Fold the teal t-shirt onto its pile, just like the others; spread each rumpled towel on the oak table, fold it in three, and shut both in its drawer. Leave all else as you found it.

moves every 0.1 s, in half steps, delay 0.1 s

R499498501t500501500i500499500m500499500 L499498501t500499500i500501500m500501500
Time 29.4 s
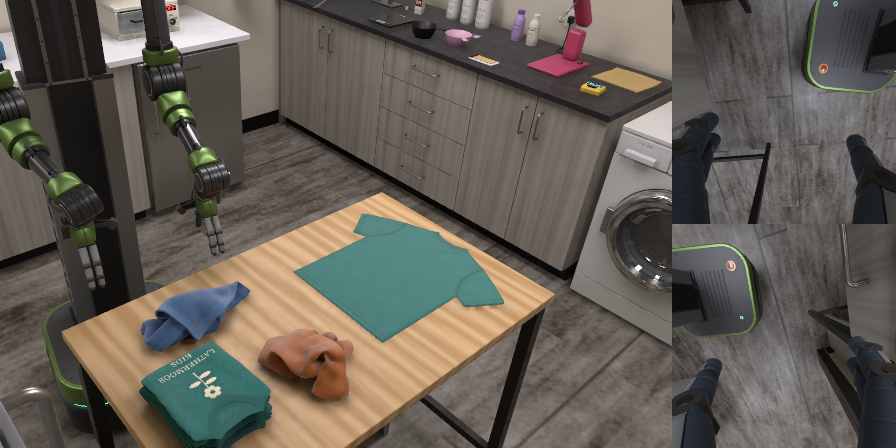C534 R353751565500600500552500415126t500425646i512574647m488574647e302665604 L417763621500600500448500585126t500575645i512426647m488426647e384667670

R497498503500498500500t500509500i500491500m500491500 L499498501500498500500t500491500i500509500m500509500
R494500503499494499500t500512500i500488500m500488500 L499498501500492500500t500488500i500512500m500512500
R489500505499488499500t500511500i500489500m500489500 L500498503500486500500t500489500i500511500m500511500
R486500508497482500500t500510499i500490499m500490499 L500498503500480500500t500489500i500511500m500511500
R480500511496474498500t500511500i500489500m500489500 L501498501500474500500t500489500i500511500m500511500
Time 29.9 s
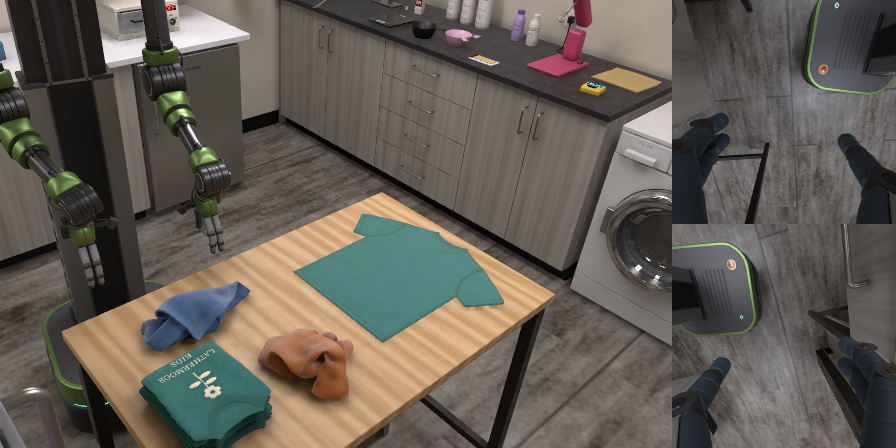C534 R352751565500600500554500416109t500436646i512562647m488562647e301665605 L417763621500600500445500584110t500564646i512437647m488437647e384667670

R476500512496470498500t500511500i500489500m500489500 L501496501500468500500t500489500i500511500m500511500
R474500510494464497500t500512500i500488500m500488500 L503494503500462500500t500489500i500511500m500511500
R471498510494462497500t500511500i500489500m500489500 L504492504500456500500t500489500i500511500m500511500
R469498507496458498500t500511500i500489500m500489500 L504492504500454500500t500489500i500511500m500511500
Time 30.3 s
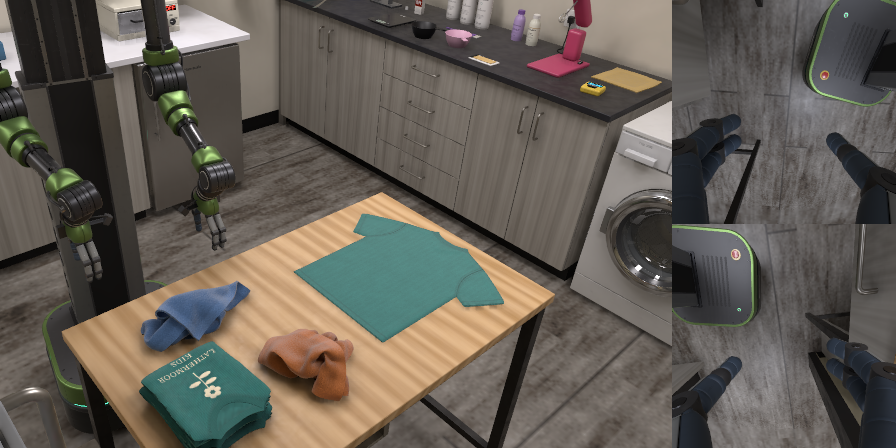C534 R349751567501600498566498425084t500448646i512550647m488550647e298666608 L417762621500600500432500574086t500552646i512449647m488449647e384667670

R467498506497456500500t500511500i500488500m500488500 L506490503500452500500t500489500i500511500m500511500
R466498502499454501500t500504500i500497500m500497500 L506488503500450500500t500489500i500512500m500512500
R465496500500452503500t500515497i500488498m500488498 L507484502500450500500t500488500i500512500m500512500
R465494500501450504500t500501500i500499500m500499500 L507484502500450500500t500492500i500508500m500508500
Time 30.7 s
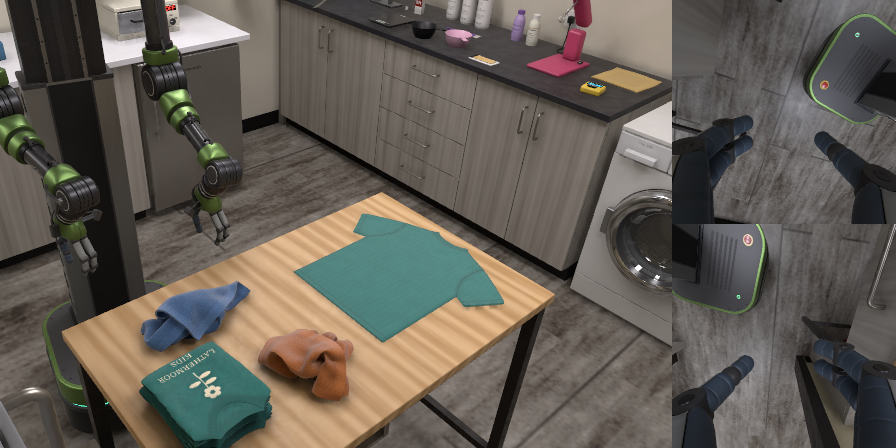C534 R345751568503600497582496443060t500460646i512538647m488538647e294667611 L418761622500600500416500554060t500539646i512462647m488462647e383667672

R463490499501450504500t500513497i500489498m500489498 L507482502500450500500t500490498i500507499m500507499
R462490497501450504500t500498501i500501501m500501501 L508482503499450499500t500496500i500504500m500504500
R463488496503452503500 L508482503499450499500t500491498i500507499m500507499
R466488493503452503500 L508480503500450500500t500482494i500515496m500515496
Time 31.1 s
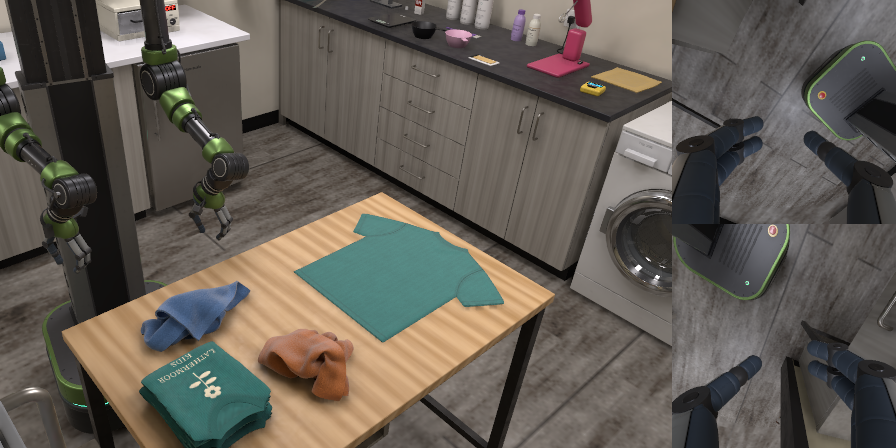C534 R339750567502600498594498467044t500470644i512531646m488531646e291667614 L419758622500600500404500529040t500528645i512471646m488471646e382668674

R468486492503452503500 L508480503500450500500t500495499i500504499m500504499
R472486491500450503500 L510478502500450500500t500505502i500497501m500497501
R473484489500450503500 L510476502500450500500i500493502m500493502
R478482488500452503500 L511470500500450500500
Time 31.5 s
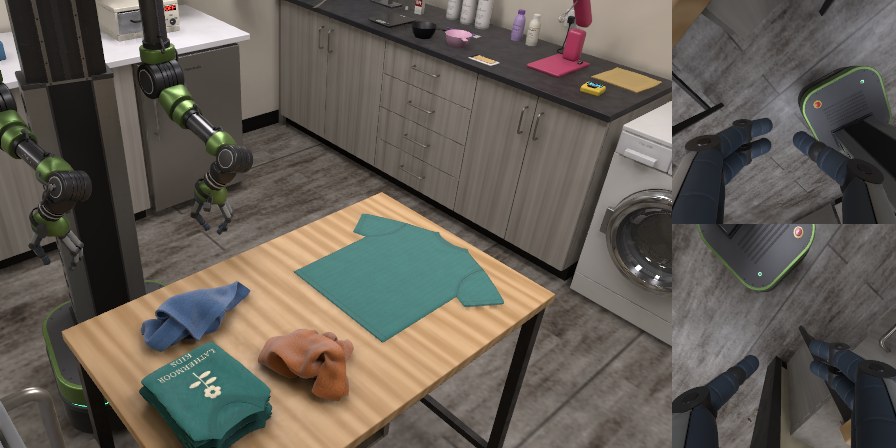C534 R334748566501600500600499493052t500465645i512534647m488534647e287668617 L421755622500600500400500502025t500520643i512478645m488478645e380668676

R479478487499452501500 L514464498500450500500
R481474485500452500500 L516458496500452500500t500501500
R484468482500452500500 L516454493499452499500
R486464483500454500500 L519450494499452499500
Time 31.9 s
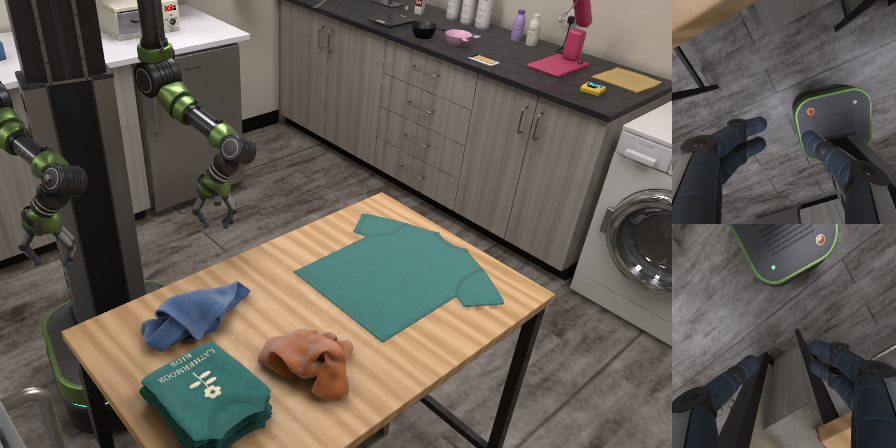C534 R331745564500600500598500520052t500465645i512534647m488534647e283668620 L423750622500600501403500475036t500527646i512474646m488474646e377668678

R488462481499454501500 L520448492500452500500
R489458480499452501500 L522446491500450500500
R488456478499452501500 L522444491500450500500
R489454477500452500500 L522442491500450500500
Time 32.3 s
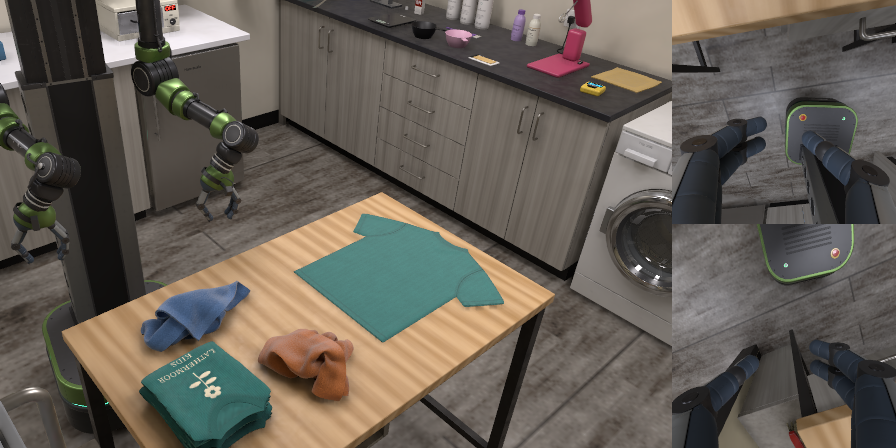C534 R329739561500600501590500544052t500465645i512534647m488534647e280667623 L426742620500600500413500450036t500527646i512474646m488474646e375667680

R489454477500454500500 L523442489499452499500
R489454477499452499500 L522442491499452499500
R490452474499452499500 L522444491500452500500
R488452476497452500500 L520446492500452500500
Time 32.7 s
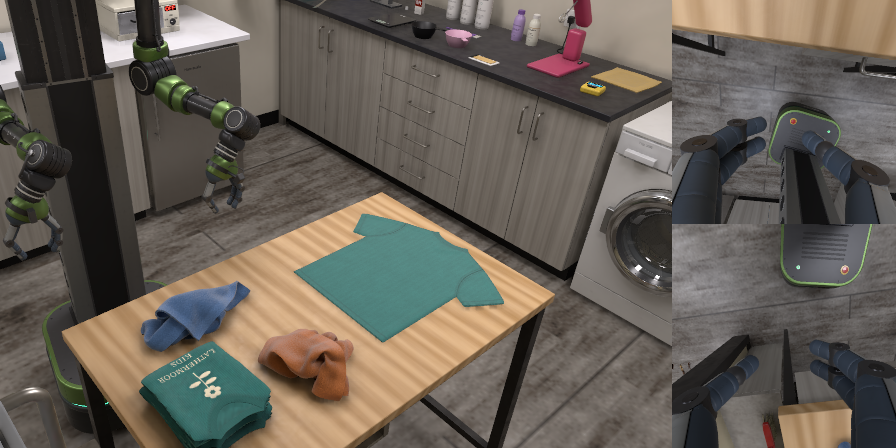C534 R328732557500600501575500566052t500465645i512534647m488534647e277667626 L430733618500600500430500429036t500527646i512474646m488474646e373667681

R487454474499452501500 L520448492500452500500
R485454473499452501500 L519448491499450499500
R484454471500452500500 L519450491499450499500
R481454471500454500500 L517450492500452500500
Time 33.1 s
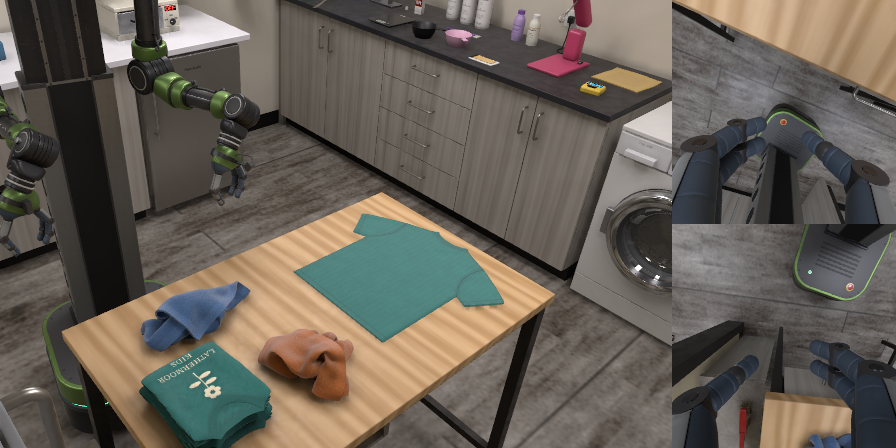C534 R326725552500600500555500584052t500465645i512534647m488534647e276667629 L434725617500600500451500413036t500527646i512474646m488474646e372667682

R480454470499454499500 L517452492500452500500
R481454468497454500500 L516452493500454500500
R481454468497456500500 L516454493499456499500
R483458470499460501500 L516458493499458499500
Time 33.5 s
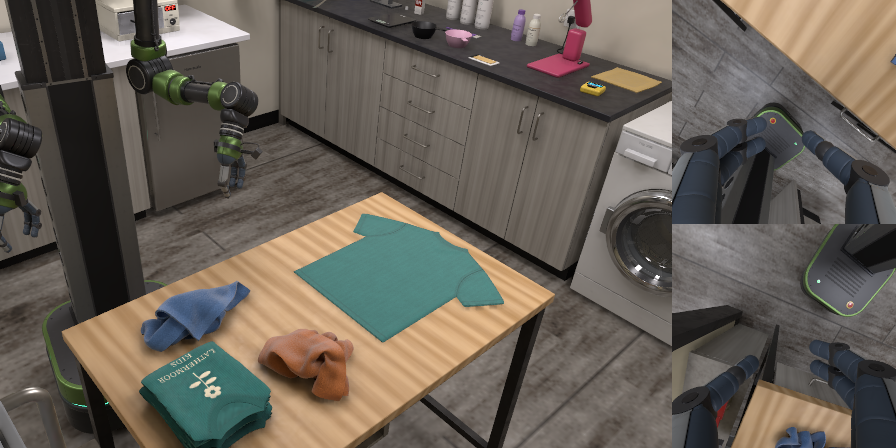C534 R323718547500600500532500595052t500465645i512534647m488534647e275666631 L437718615500600501476500403036t500527646i512474646m488474646e371667682

R482460473500462500500 L514462495500462500500
R485464475500466500500 L513466496500466500500
R485468478500470500500 L511468495500470500500
R488474481500476500500 L507474496500476500500
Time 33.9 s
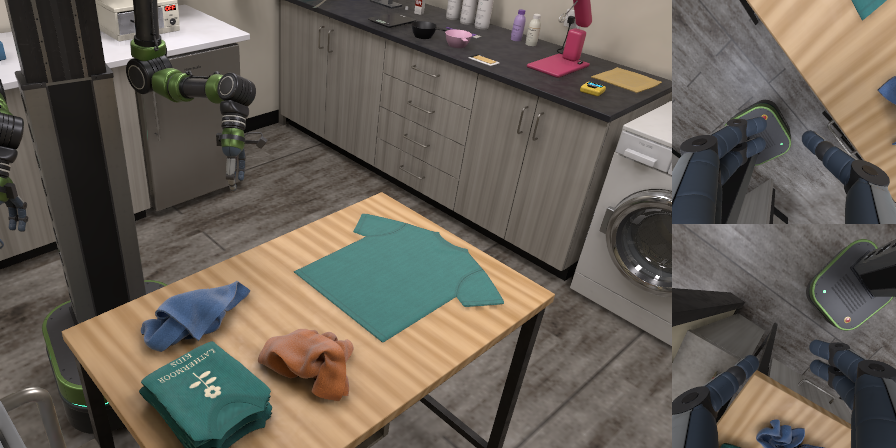C534 R321711543500600500511500599052t500465645i512534647m488534647e277666632 L439711614500600500498500400036t500527646i512474646m488474646e371667682

R489478485500482500500 L506480497499482499500
R493484490499488499500 L504486499499488499500
R496490496499492499500 L503492500500492500500
hold
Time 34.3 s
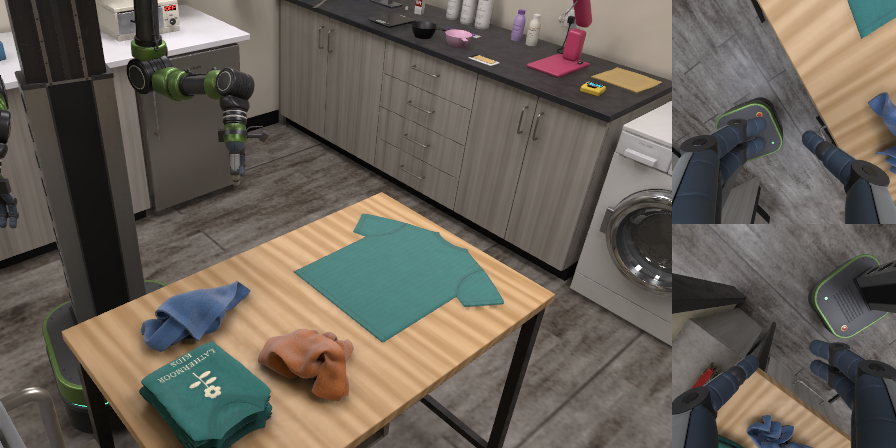C534 R319708540500600500500500600052t500465645i512534647m488534647e278666632 L441708613500600500509500400036t500527646i512474646m488474646e371667682

hold
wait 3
L497498503
R498498504 L497498506
hold
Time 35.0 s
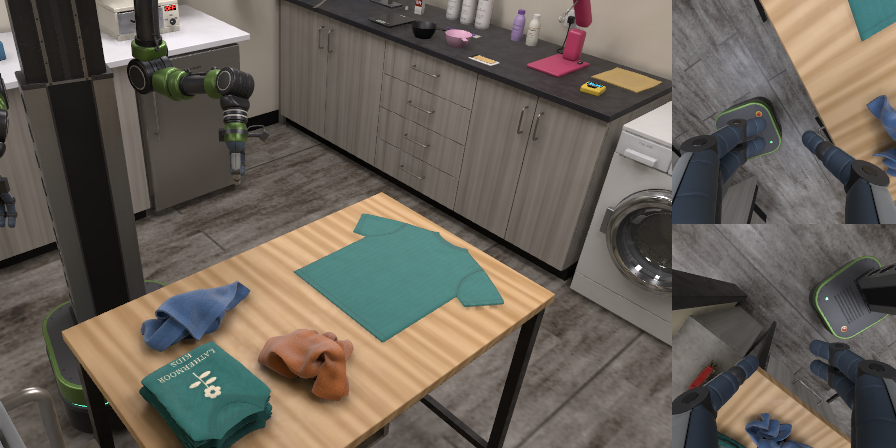C534 R319707539500600500498500600052t500465645i512534647m488534647e278666632 L441707613500600500511500401036t500527646i512474646m488474646e372667682

L498498504
hold
hold
hold
B503504501
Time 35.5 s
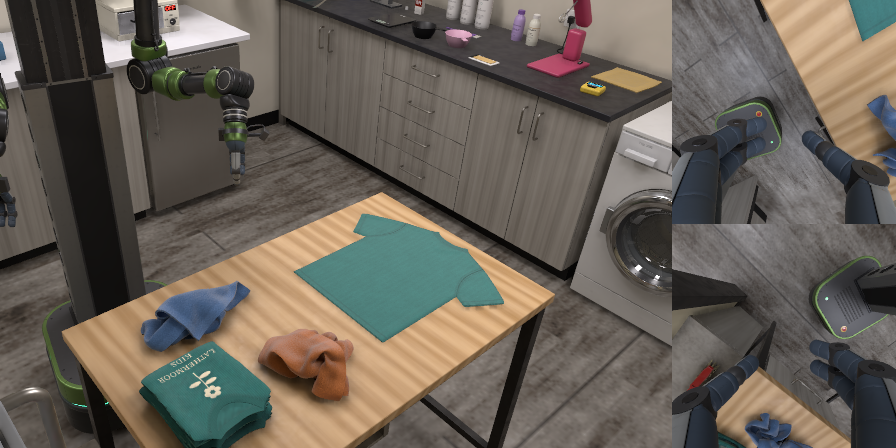C534 R319707540500600500498500600052t500465645i512534647m488534647e278666632 L441707614500600500511500401036t500527646i512474646m488474646e371667682

B508510503
B514518505
B519524507
R508500500 B524531509
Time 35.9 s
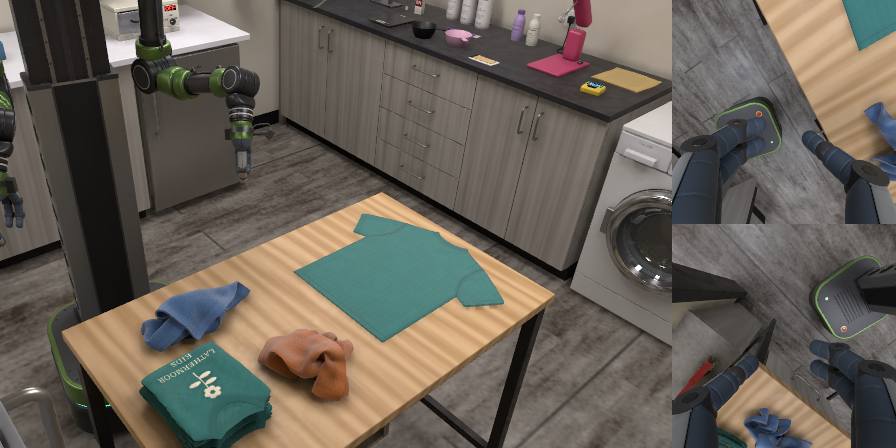C534 R326707539501600500497500600052t500465645i512534647m488534647e283666631 L447707614500600500512500401036t500527646i512474646m488474646e376667682

B528536511
B532541513
B535545514
B538549515
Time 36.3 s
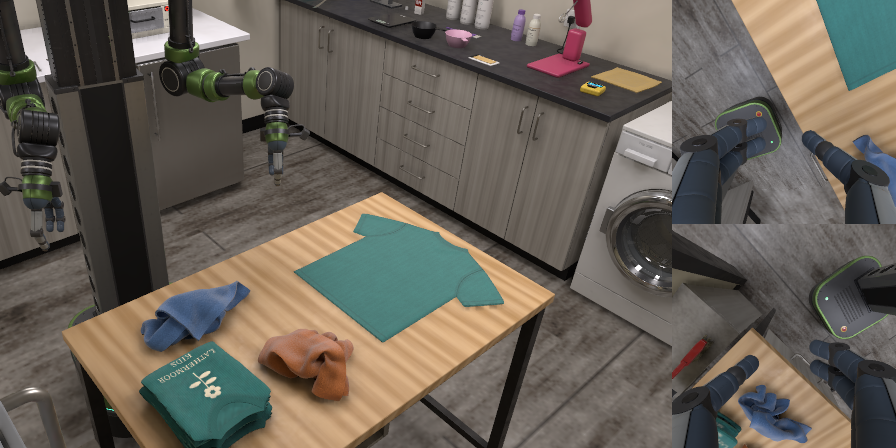C534 R351707537500600500493500600052t500465645i512534647m488534647e303666628 L470707616500600500516500401036t500527646i512474646m488474646e395667682

B540552515
B542555516
B543556516
B543556517
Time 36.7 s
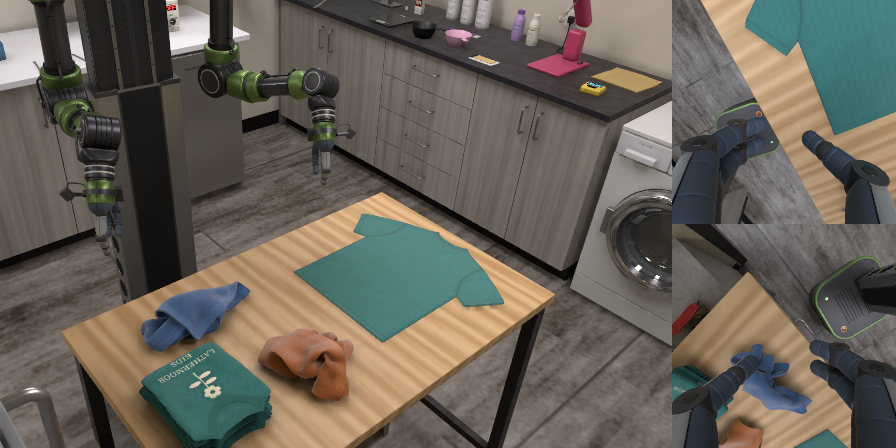C534 R386707535500600500488500599052t500465645i512534647m488534647e333666624 L501707620500600500520500402036t500527646i512474646m488474646e422667682

B543555517
B542554516
B540551515
B537548514
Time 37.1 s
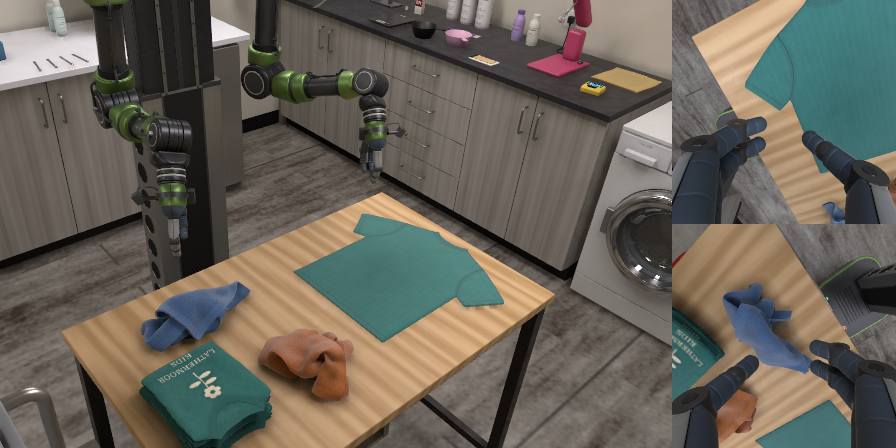C534 R423707536500600500484500599052t500465645i512534647m488534647e365666622 L533707626500600500525500403036t500527646i512474646m488474646e451667684

R497498502500500500500 B534544514
B530539512
B526534510
B522528508
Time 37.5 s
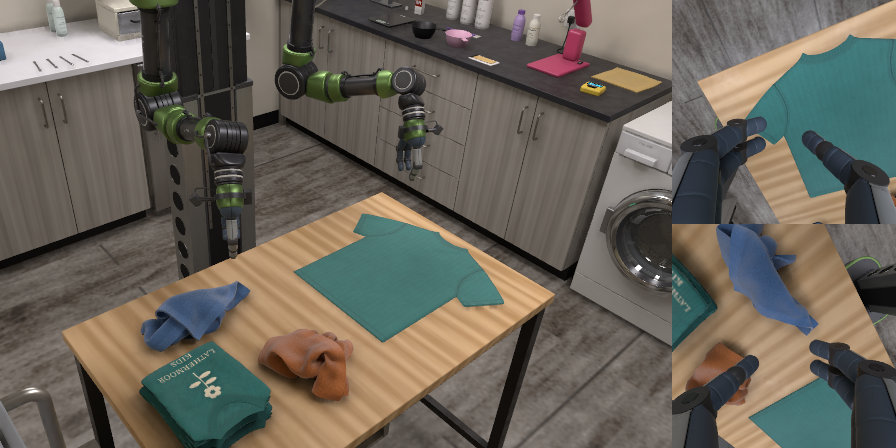C534 R451707538500600500480500598052t500465645i512534647m488534647e391666621 L558708632499600500529500404036t500527646i512474646m488474646e474667687

B518522507
B512515505
B506509503
R493500500
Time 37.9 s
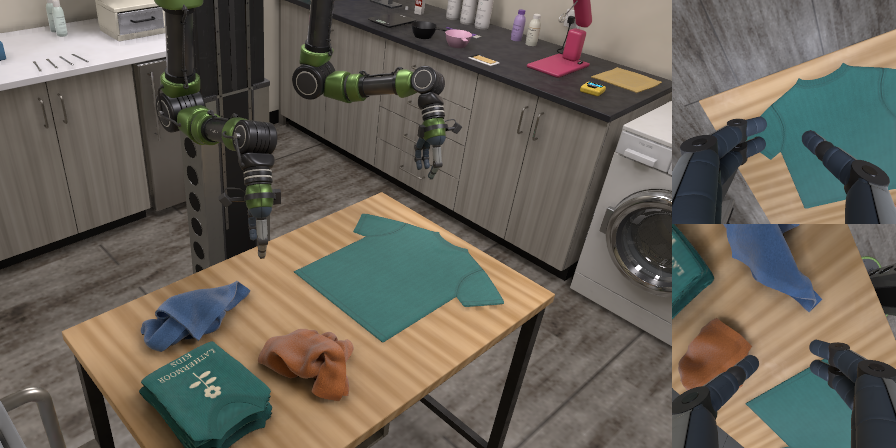C534 R465707539500600500478500598052t500465645i512534647m488534647e405666621 L569708635499600500530500405036t500527646i512474646m488474646e486667688

hold
hold
hold
hold
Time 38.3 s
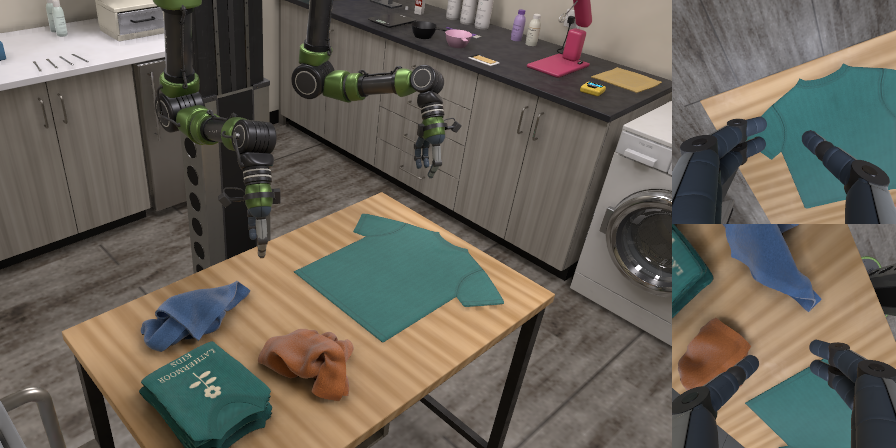C534 R464707539500600500478500598052t500465645i512534647m488534647e406666621 L568707636500600500531500405036t500527646i512474646m488474646e487667689

hold
hold
hold
hold
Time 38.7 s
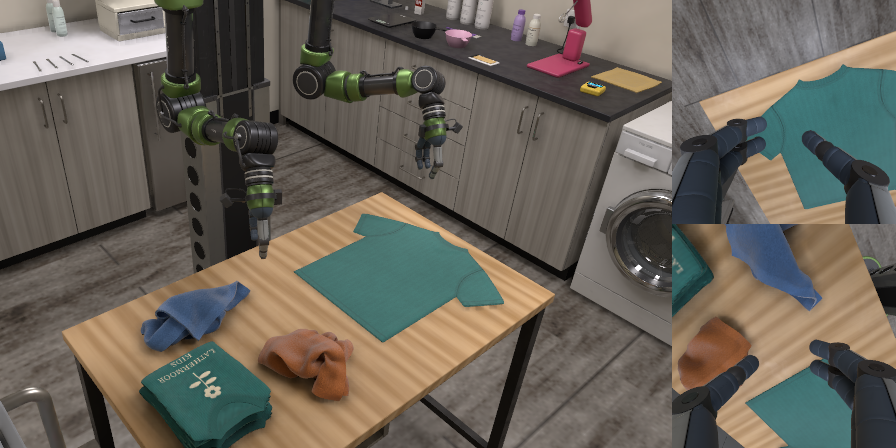C534 R465707539500600500478500598052t500465645i512534647m488534647e406666621 L569707635500600500531500405036t500527646i512474646m488474646e487667689

hold
hold
hold
hold
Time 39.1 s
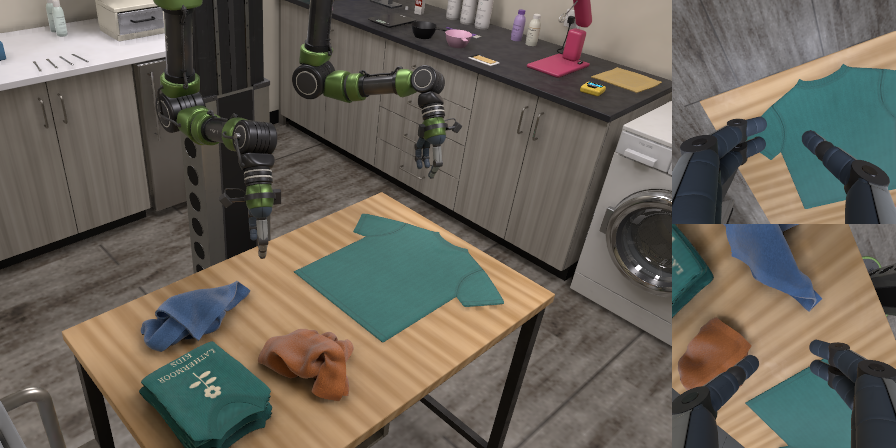C534 R464707539500600500478500598052t500465645i512534647m488534647e406666621 L569707635500600500531500405036t500527646i512474646m488474646e487667689

hold
hold
Re502510499 Le502510499
Re502516496 Le503516498
R498496501e502524496 L498496501e505524497
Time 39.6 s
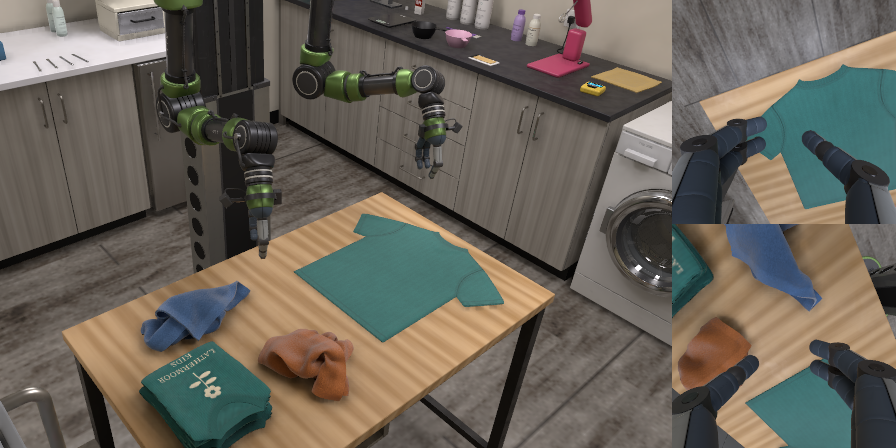C534 R464707539500600500478500598052t500465645i512534647m488534647e406666621 L569707635500600500531500405036t500527646i512474646m488474646e487667689

R498496501e504530495 Le507530496
Re506536494 Le507534496
Re506542491 Le510540496
Re508546490 Le513546494
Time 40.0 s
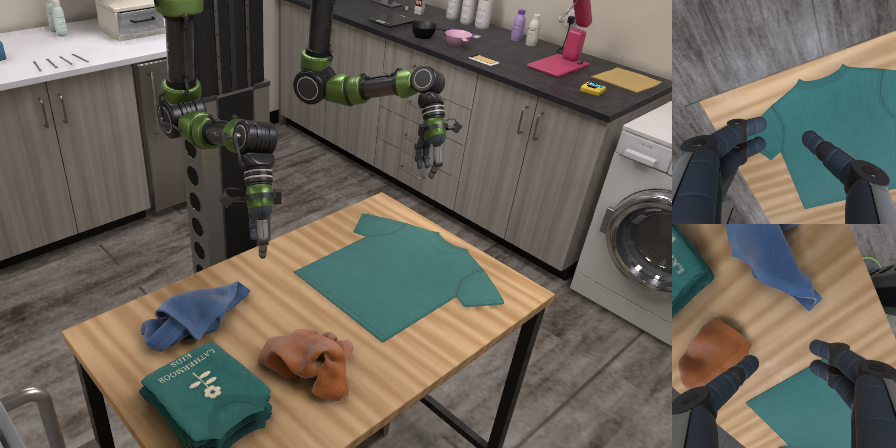C534 R464707539500600500478500597052t500465645i512534647m488534647e406671620 L569707635500600500531500405036t500527646i512474646m488474646e488671688

Re509550488 Le515550493
Re512554485 Le516554492
Re514558484 Le518556491
Re515560482 Le521558489
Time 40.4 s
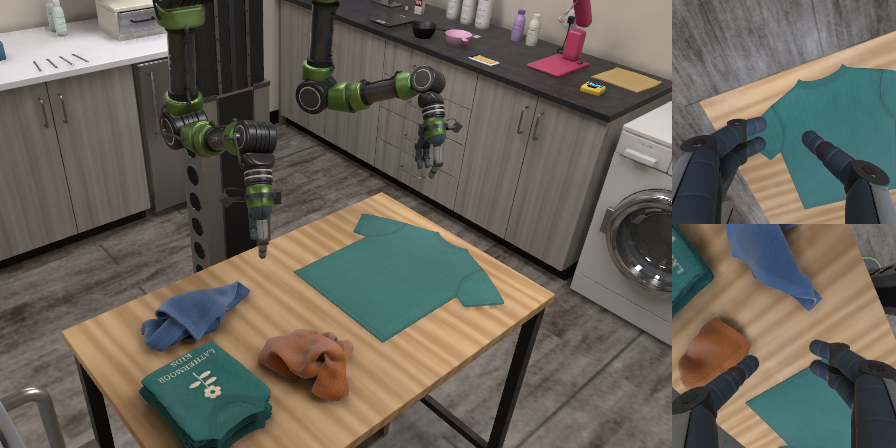C534 R464707539500600500478500598052t500465645i512534647m488534647e408678619 L569707635500600500531500405036t500527646i512474646m488474646e490679687

Re516560481 Le523558488
Re518560480 Le525558487
Re520560476 Le528558488
Re522560475 Le529558487
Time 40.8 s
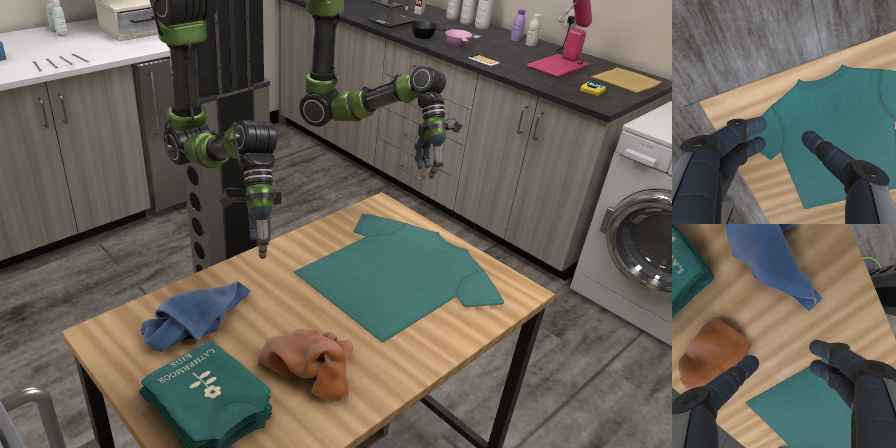C534 R464707539500600500478500597052t500465645i512534647m488534647e410688616 L569707635500600500531500405036t500527646i512474646m488474646e493688686

Re523560472 Le531558486
Re524560471 Le533558485
Re526558470 Le534556483
Re527558467 Le536554482
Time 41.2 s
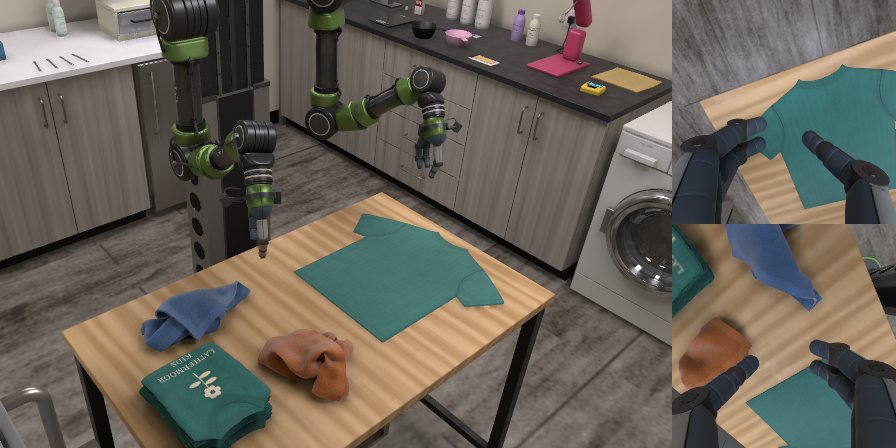C534 R464707539500600500478500597052t500465645i512534647m488534647e413697612 L569707635500600500531500405036t500527646i512474646m488474646e498697684

Re527556467 Le538554481
Re527552467 Le536550482
Re524544471 L498500501e533542485
R498500501e520536476 Le528534488
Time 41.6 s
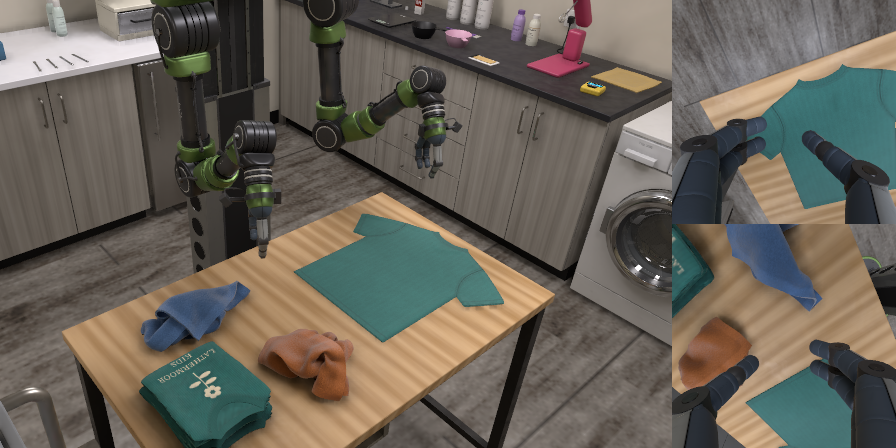C534 R464707539500600500478500598052t500465645i512534647m488534647e418706607 L569707635500600500531500405036t500527646i512474646m488474646e504706681

Re516528481 Le521528489
hold
Re510516489 Le513516494
hold
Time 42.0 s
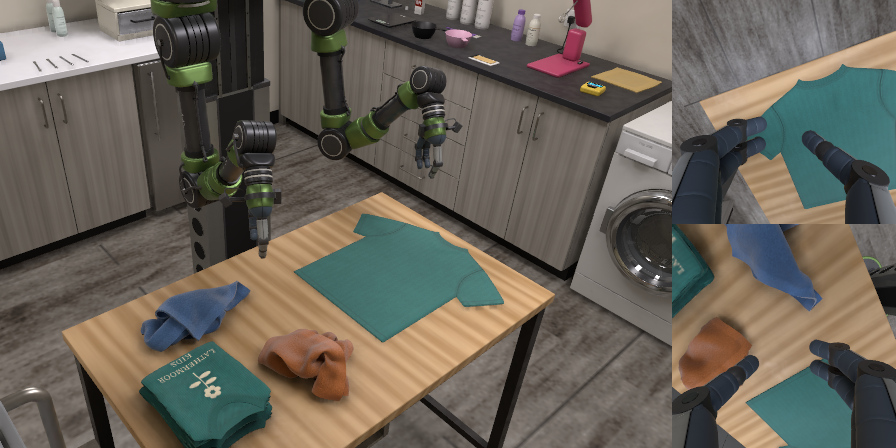C534 R464707539500600500478500597052t500465645i512534647m488534647e420711604 L569707635500600500531500405036t500527646i512474646m488474646e507710679

hold
R499500503
hold
hold
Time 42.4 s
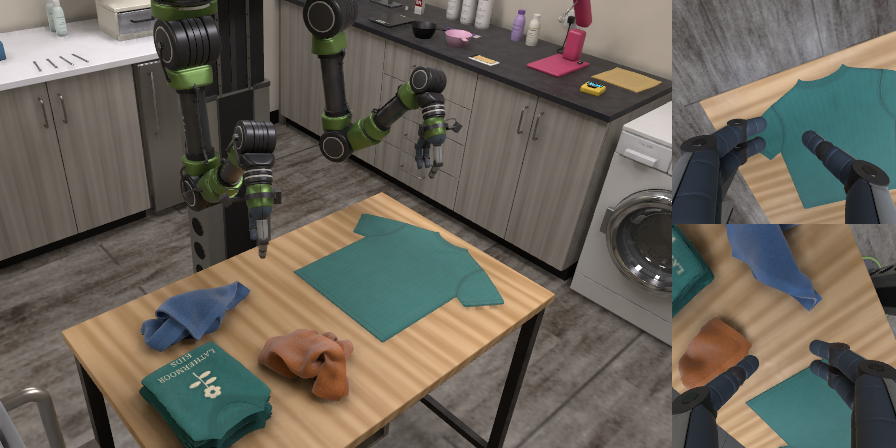C534 R464707539500600500478500598052t500465645i512534647m488534647e421712603 L569707635500600500531500405036t500527646i512474646m488474646e508712679

hold
R509500504t500506500i500494500m500494500 L503502493t500499500
R524500504t500502500i500499500m500499500 L510504482t500493498i500504499m500504499
R544502506500498500500t500509498i500492498m500492498 L520506464500498500500t500497500i500503500m500503500
R562504509500496500500t500503500i500496500m500496500 L530508449t500493498i500505499m500505499
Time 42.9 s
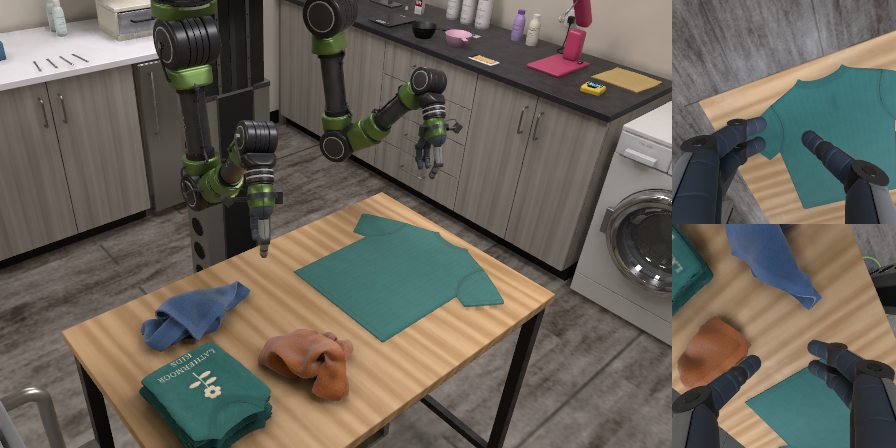C534 R465707539500600500478500598046t500468646i512532647m488532647e422712602 L569707634500600500531500405035t500526645i512474646m488474646e509711678

R575506510500496500500t500505500i500495500m500495500 L536512436t500487495i500511497m500511497
R583508510500496500500t500503501i500496501m500496501 L539516429500496500500t500498500i500501500m500501500
R587512508500494500500t500504500i500495500m500495500 L542520423t500505502i500498501m500498501
R589516506t500512497i500490498m500490498 L542524423499496498500
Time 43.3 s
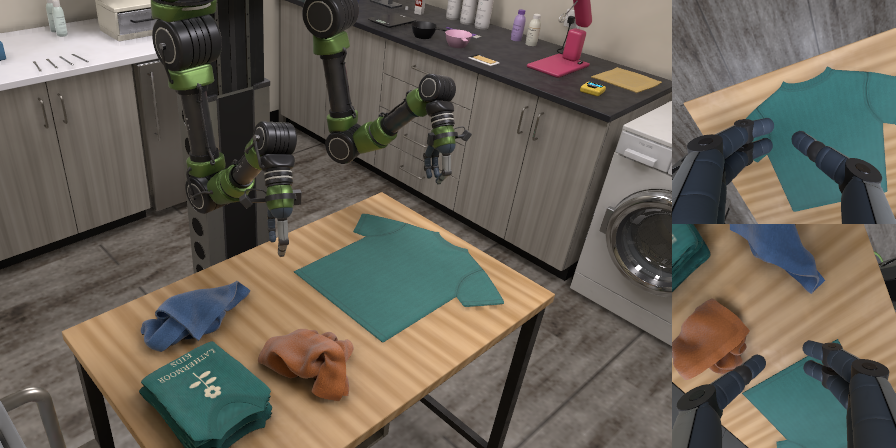C534 R476708540499600500476500597037t500473645i512527647m488527647e426711600 L575709625499600501532501405016t500515642i512482644m488482644e514710674

R588518505499494498500t500502500i500498500m500498500 L542528423
R585520501t500509498i500493498m500493498 L541530421499496498500
R584522500499494498500t500496502i500503501m500503501 L541532421
R581526497t500496501 L541532421499496498500
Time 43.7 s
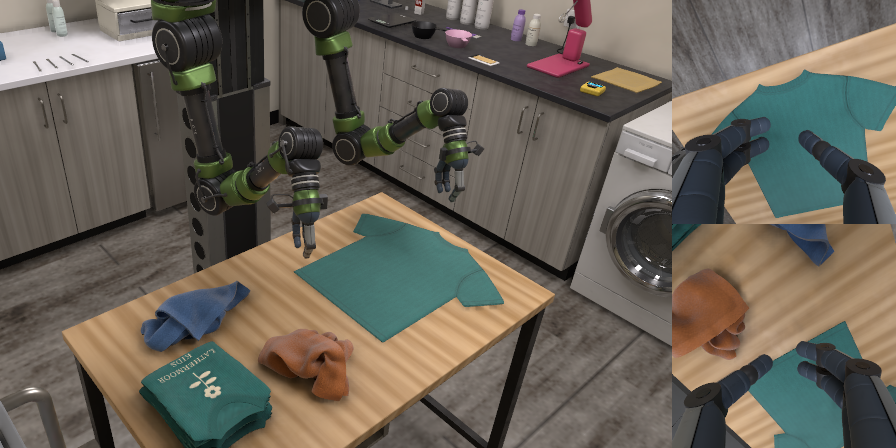C534 R491711541499600500473500596024t500480644i512521646m488521646e432710597 L582714613499600501533501406029t500524646i512478646m488478646e519708669

R578528494501494497500 L541534421
R575530492 L540538424499496498500
R573530488501494497500 L537538423
R569532486500494500500 L537540423499496498500
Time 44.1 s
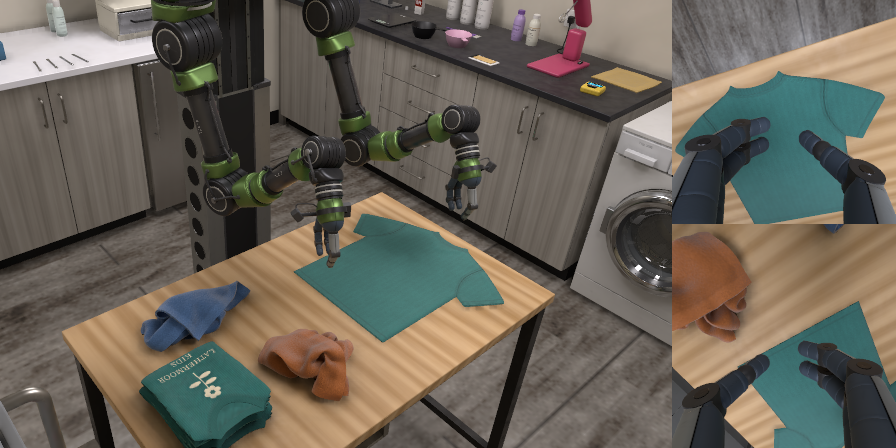C534 R504715540500600500470500596030t500476645i512523647m488523647e438709595 L589719600499600501535501406030t500524646i512478646m488478646e524706663

R567536482500494500500 L537542423
R563542480499494498500 L537544423497496499500
R562550478499494498500 L535548424
R561558477499494498500 L534554425499496498500
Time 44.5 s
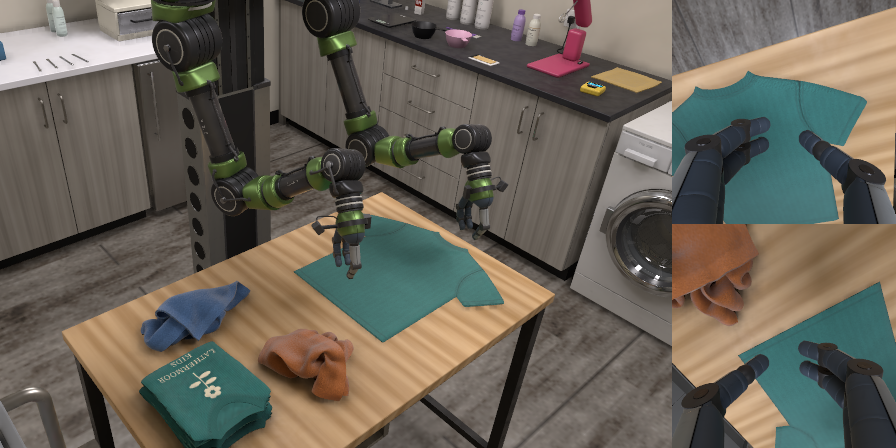C534 R515721537499600500467500595030t500476645i512523647m488523647e444707592 L595726588500600501537501407030t500524646i512478646m488478646e528703656

R560568472499494498500 L531558424499496498500
R558576472499494498500 L531562424499496498500
R556582468499494498500 L529566426499496498500
R551582469499494498500 L527566429499496498500
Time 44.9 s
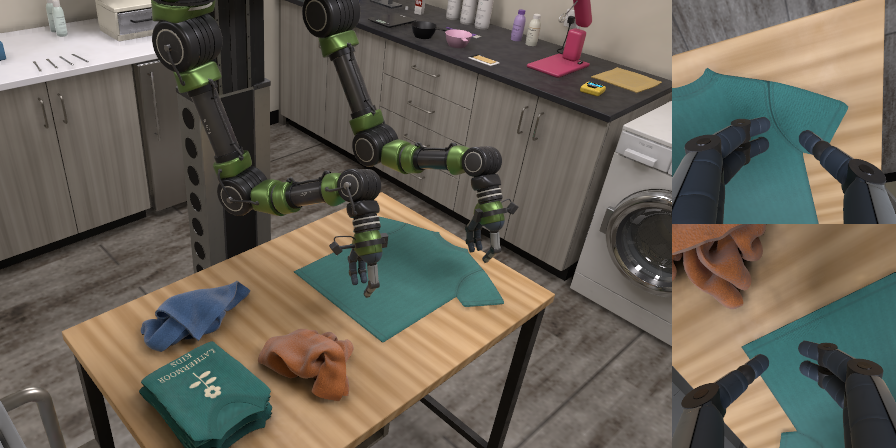C534 R525732533500600500464500593030t500476645i512523647m488523647e448705590 L601735575499600501539501408030t500524646i512478646m488478646e533698650

R545580470499494498500 L524562436
R539572471499494498500 L519556444
R529560478 L515546456499498498500
R522544482 L511534468
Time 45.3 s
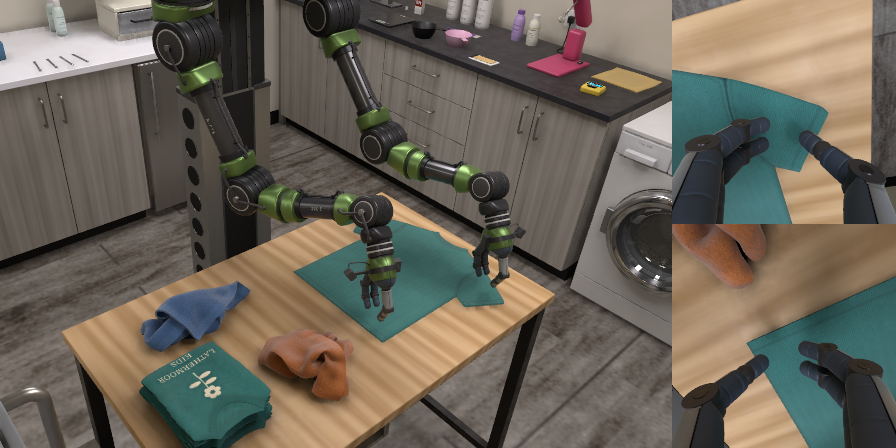C534 R533745528500600500461500592030t500476645i512523647m488523647e452702588 L605746565500600501541501409030t500524646i512478646m488478646e537692642

R512528488 L506520480
hold
hold
R498500501500498500500
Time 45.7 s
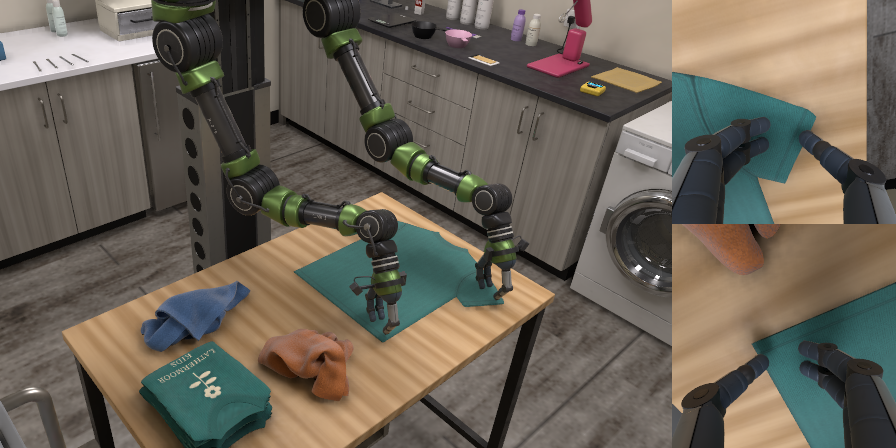C534 R535750525500600500460500592030t500476645i512523647m488523647e454701586 L607751560500600501541501409030t500524646i512478646m488478646e540689639

hold
hold
hold
L498500501
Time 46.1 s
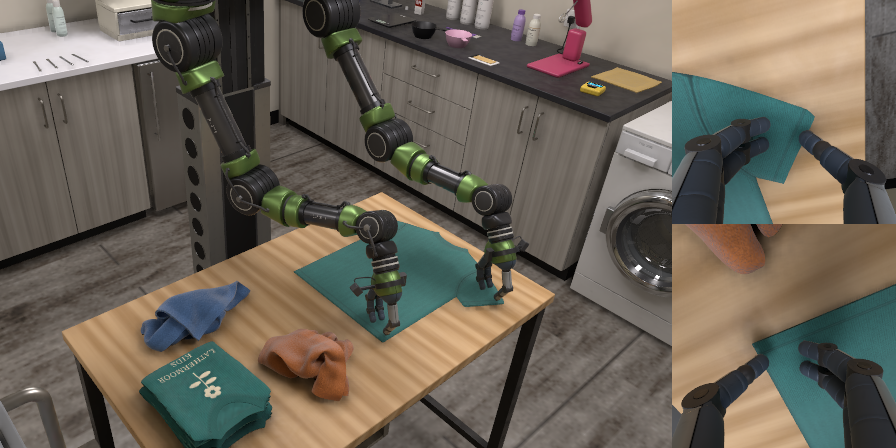C534 R535751525500600500460500591030t500476645i512523647m488523647e454701586 L607751560500600500541500409030t500524646i512478646m488477646e540689639

R498504501 L498504501
R498508501 L498508501
R498514501 L498512501
R498514501 L498514501
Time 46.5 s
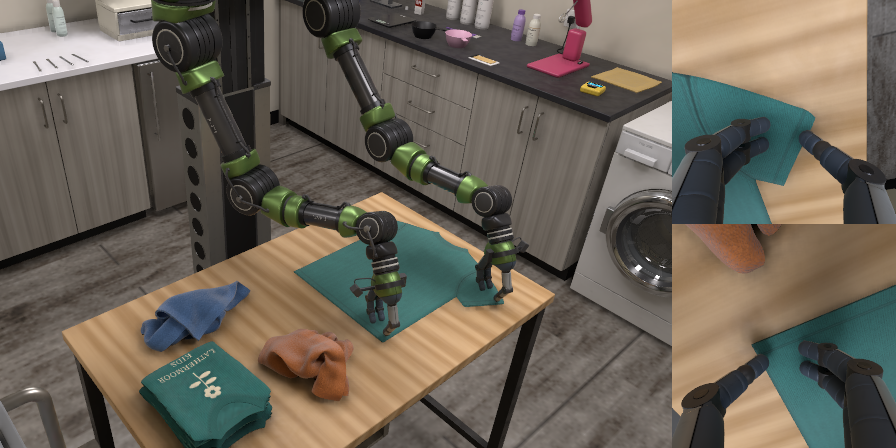C534 R536752525500600500460500591030t500476645i512523647m488523647e454701586 L607752560500600500541500409030t500524646i512478646m488478646e540689639

R498512501 L498512501
R498510501 L497510502
L497508502
R498504501 L497508502
